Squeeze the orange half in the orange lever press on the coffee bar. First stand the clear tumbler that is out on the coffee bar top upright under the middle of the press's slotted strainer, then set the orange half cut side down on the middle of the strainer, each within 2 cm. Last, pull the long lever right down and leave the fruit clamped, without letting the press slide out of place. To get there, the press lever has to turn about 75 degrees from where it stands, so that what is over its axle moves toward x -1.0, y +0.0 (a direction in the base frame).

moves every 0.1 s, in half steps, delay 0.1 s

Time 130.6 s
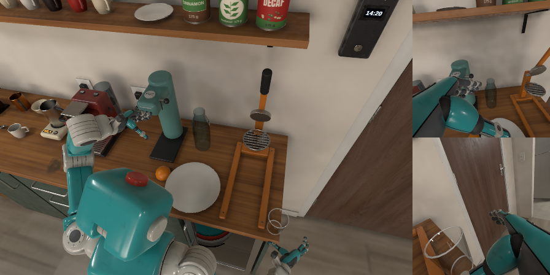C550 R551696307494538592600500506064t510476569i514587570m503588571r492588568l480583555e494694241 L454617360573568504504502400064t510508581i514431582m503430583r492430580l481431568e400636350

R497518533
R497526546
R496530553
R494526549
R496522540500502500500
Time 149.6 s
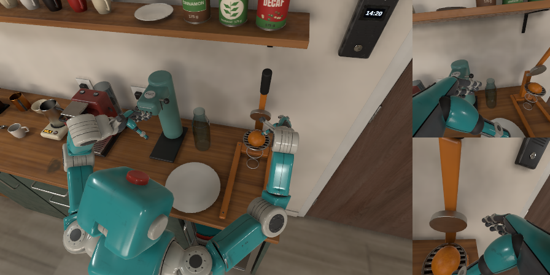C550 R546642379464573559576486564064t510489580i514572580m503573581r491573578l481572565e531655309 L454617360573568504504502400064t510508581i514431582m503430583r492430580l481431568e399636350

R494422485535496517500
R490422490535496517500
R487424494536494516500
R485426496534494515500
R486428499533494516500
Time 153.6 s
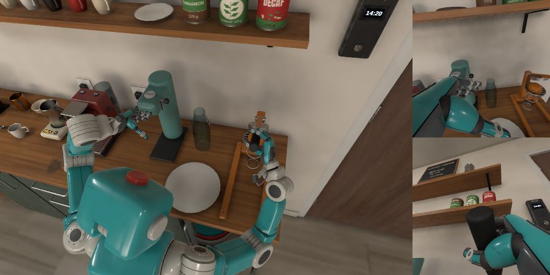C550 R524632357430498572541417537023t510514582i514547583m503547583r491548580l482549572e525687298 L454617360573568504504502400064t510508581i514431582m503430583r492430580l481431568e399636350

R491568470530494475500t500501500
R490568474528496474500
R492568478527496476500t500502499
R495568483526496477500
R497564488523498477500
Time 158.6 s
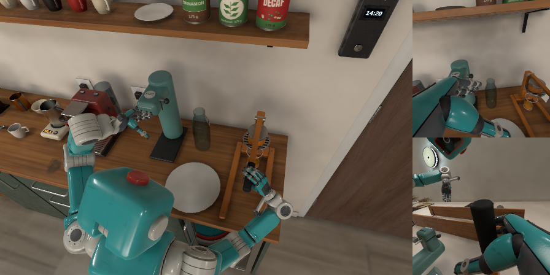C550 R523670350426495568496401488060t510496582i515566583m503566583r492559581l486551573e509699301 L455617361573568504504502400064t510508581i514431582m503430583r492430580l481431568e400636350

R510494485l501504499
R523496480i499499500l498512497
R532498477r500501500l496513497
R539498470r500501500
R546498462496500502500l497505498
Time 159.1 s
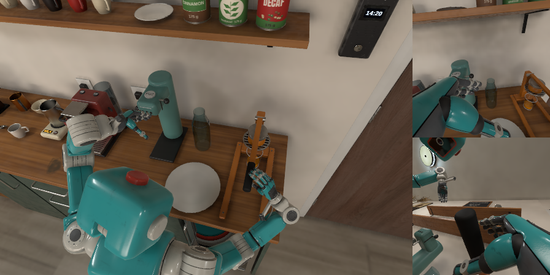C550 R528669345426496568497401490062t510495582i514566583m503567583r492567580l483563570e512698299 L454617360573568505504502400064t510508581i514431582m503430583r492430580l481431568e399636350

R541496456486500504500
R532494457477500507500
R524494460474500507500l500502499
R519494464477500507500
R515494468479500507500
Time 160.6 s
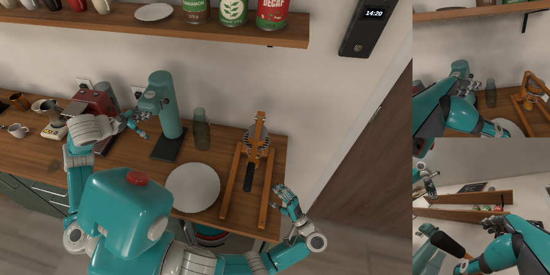C550 R541667329426509567506402520062t510495582i513566583m503567583r492567580l482567569e521696285 L454617360573568504504502400064t510508581i514431582m503430583r492430580l481431568e399636350

hold
hold
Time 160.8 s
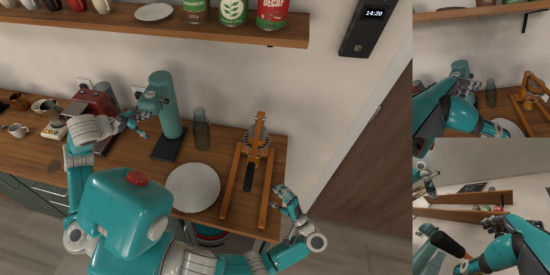C550 R541667329426509567506402520062t510495582i513566583m503567583r492567580l482567569e521696285 L454617360573568505504502400064t510508581i514431582m503430583r492430580l481431568e399636350

hold
hold
hold
hold
hold
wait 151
done
